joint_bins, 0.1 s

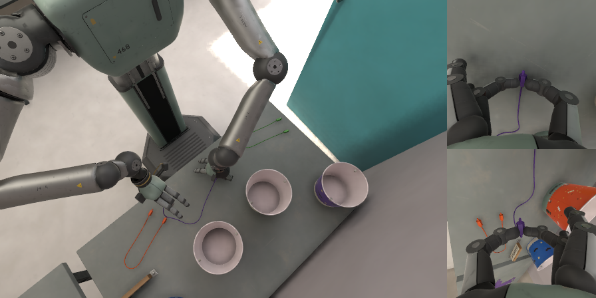R joints 50 64 -95 129 -33 -60 96, 414 -238 133, 50 0 -87, 78 43 45, 4, tips 0 -12 129, 23 77 145, 0 10 131, -23 78 145. L joints 62 6 -107 74 -62 -18 2, 427 -14 9, -4 -4 -100, 90 43 -5, 6, tips 0 14 128, 23 -92 137, 0 -10 129, -23 -92 137. Torso joints 861. Base. Camera 642 -155 1029, -27 22 -94, 65 76 -1

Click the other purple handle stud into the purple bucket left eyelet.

129 126 132 130 116 128 141 0 128 128 128 128 128 128 128 128 128 128 128 128 131 134 133 140 122 125 140 0 128 127 128 128 128 128 128 129 128 128 128 128 128 128 128 128
